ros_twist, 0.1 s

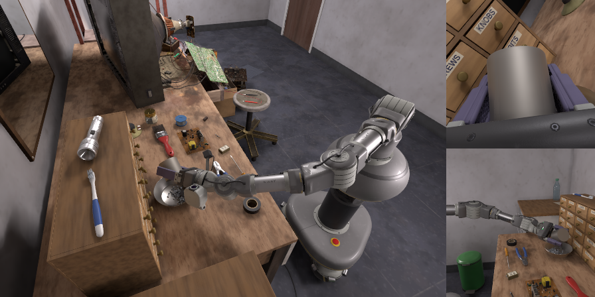R 841 -124 107, 71 -70 -10, -60 -53 -60, 70. Camera 875 462 742, -27 -67 -69, -93 35 3

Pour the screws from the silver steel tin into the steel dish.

twist: {linear: {x: -0.036, y: 0.064, z: 0.012}, angular: {x: 0.69, y: -0.10, z: -0.13}}
gripper: {position: 0.061}
